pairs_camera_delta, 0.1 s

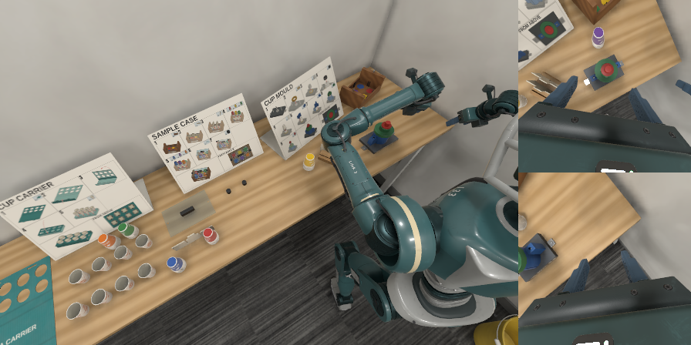R 822 -207 970, 5 10 99, 99 -9 -4, 58. L 532 -235 895, 15 9 98, 98 11 -16, 93. Base. Camera 936, -8 -51 -85

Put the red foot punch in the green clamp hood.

R: position x=+0 y=+0 z=+0 | L: position x=-3 y=+1 z=-10 rotation rx=-0.7 ry=-0.1 rz=+0.0 grip=+17 | base forward=+0 left=+0 turn_left=+0.0
